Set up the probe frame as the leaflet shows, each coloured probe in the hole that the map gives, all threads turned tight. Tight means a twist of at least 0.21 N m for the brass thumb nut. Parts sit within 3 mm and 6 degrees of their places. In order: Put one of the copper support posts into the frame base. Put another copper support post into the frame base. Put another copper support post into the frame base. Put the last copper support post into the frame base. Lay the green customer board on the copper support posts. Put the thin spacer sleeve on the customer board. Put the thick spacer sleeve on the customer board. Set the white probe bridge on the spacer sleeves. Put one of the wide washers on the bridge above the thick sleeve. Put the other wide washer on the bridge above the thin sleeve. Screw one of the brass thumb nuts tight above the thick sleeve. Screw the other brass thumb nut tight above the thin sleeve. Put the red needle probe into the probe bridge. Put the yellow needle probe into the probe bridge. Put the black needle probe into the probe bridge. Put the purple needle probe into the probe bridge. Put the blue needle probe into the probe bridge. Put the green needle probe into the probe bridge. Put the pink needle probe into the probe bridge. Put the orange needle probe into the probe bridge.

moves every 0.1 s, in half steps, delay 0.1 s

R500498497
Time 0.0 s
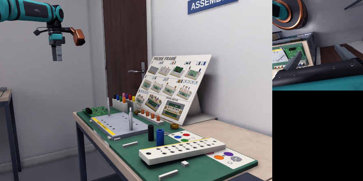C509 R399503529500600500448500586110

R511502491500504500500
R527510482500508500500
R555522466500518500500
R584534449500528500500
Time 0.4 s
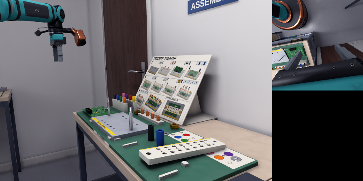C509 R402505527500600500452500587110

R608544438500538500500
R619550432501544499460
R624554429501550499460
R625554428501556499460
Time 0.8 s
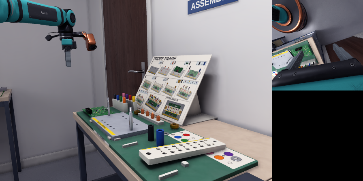C509 R418512519499600500469500595089

R625554428499560499460
R627554429499562499466
R627554429499564499500
R627554426500564497500
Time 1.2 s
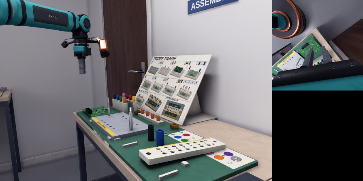C509 R438521508499600500502500600028

R627554426500566497500
R627554426500566497500
R627554429499566499500
R627554429499564499500
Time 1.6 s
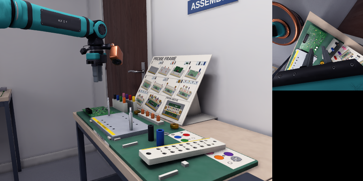C509 R461531495499600501541500591028

R627554429499564499500
R627554429499562499500
R627554429499558499500
R627554429499554499500
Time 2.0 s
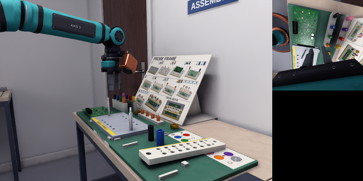C509 R478539485499600501567500574028

R624552432499550499500
R617550434499544499500
R599542444499534499500
R574532457499524499500
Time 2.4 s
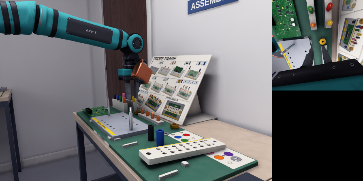C509 R500548474499600501585501552028

R548520474500516497500
hold
hold
R503498497499500499500
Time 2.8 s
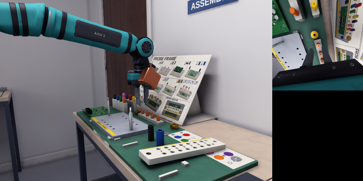C509 R506551470500600501589500546028

hold
hold
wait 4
R496496499
hold
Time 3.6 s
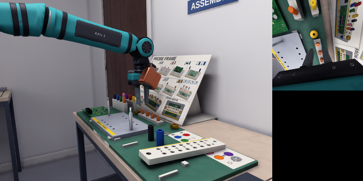C509 R506551470500600500589500546028

hold
hold
R499500499
R499508501
R500522503
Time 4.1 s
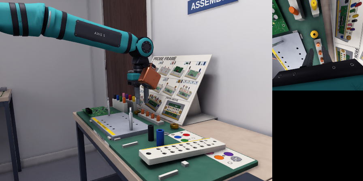C509 R506551470500600500589500546028

R500538506
R500548503
R499546501
R497538500
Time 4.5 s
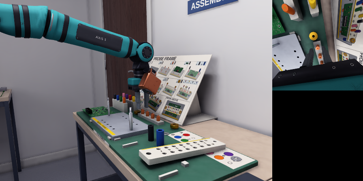C509 R506557471500600500589500546028

hold
R499510499
hold
hold
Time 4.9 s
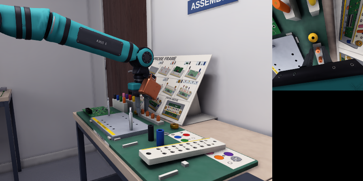C509 R506561471500600500589500546028

R500498500500500500472
hold
hold
hold
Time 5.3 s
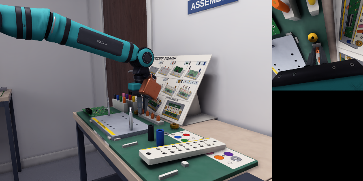C509 R506561471500600500589500546012

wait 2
R499482499
R496468496
R485456487
R472456472
R449470449
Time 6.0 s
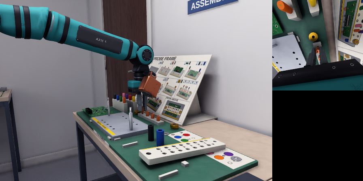C509 R505557470500600500589500546012

R433488431
R426502424
R429508430
R444510446
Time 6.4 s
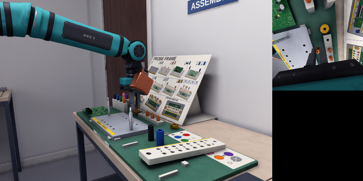C509 R497555461500600500589500546012

R460510461
R476506476
hold
hold
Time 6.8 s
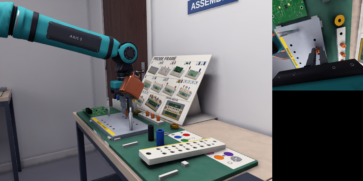C509 R489556454500600500589500546012

hold
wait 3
R500506500
R500514500
R500522500
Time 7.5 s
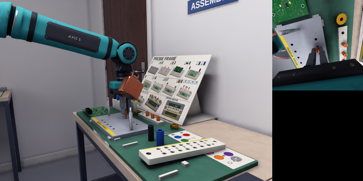C509 R489558454500600500589500546012

R500522500
R499516499
hold
hold
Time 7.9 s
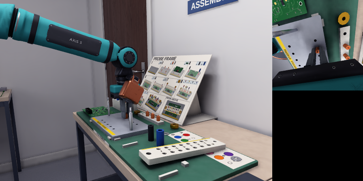C509 R489560454500600500589500546012

hold
R499502499500500500516
hold
hold
hold
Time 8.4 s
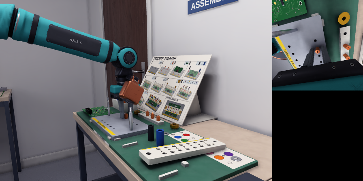C509 R489561454500600500589500546028

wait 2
R499484499
R499468499
R499446499
R503436500
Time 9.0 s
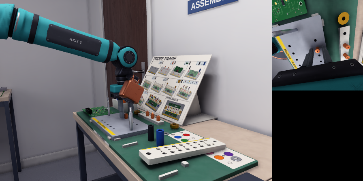C509 R489558454500600500589500546028

R530446500
R559466500
R589490500
R603506499
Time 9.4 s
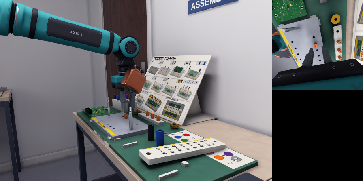C509 R495551454500600500589500546028

R600514497
R589514497
R569510498
R550506499
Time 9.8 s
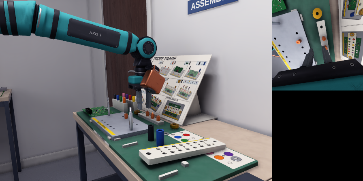C509 R511553454499600500589501546028

hold
R513500498
hold
hold
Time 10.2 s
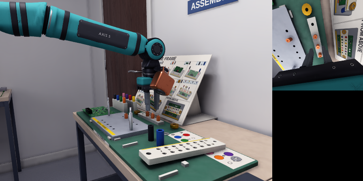C509 R515554454500600500589500546028

hold
hold
R497498500
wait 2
R497514500
R497530500
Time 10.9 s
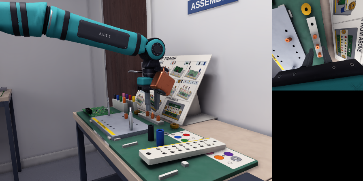C509 R516554454500600500589500546028

R497540500
R497540500
R497528500
hold
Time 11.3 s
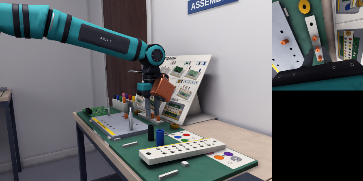C509 R515561454500600500589500546028

hold
hold
R500498500500500500472
hold
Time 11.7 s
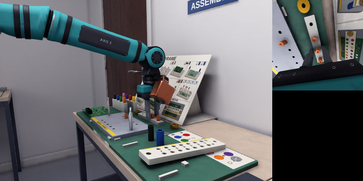C509 R515561454500600500589500546028

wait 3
R497498500
hold
hold
R499482499
R496468496
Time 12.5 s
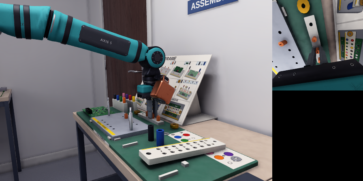C509 R516561454500600500589500546012

R487456485
R473456467
R452470443
R435488422
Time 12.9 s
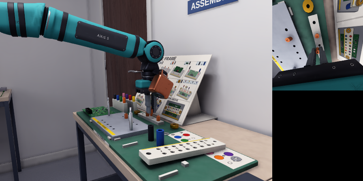C509 R512555450500600500589500546012

R430502417
R435508422
R450510439
R462510455
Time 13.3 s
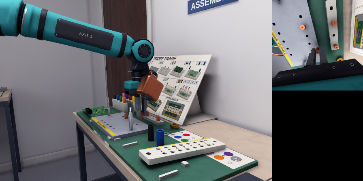C509 R502556437500600500589500546012

R478506474
hold
hold
hold
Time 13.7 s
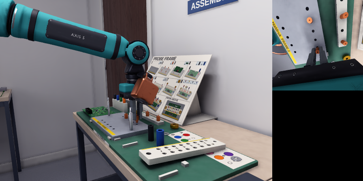C509 R500557434500600500589500546012

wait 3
R499506499
R499514499
R499520499
R497520500
R496516499
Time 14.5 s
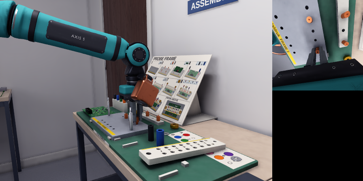C509 R500559434500600500589500546012

hold
R499500499
hold
hold
R499500499500500500516
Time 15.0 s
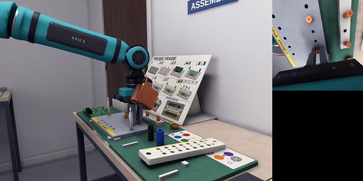C509 R500561434500600500589500546012

hold
hold
hold
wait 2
R497480500
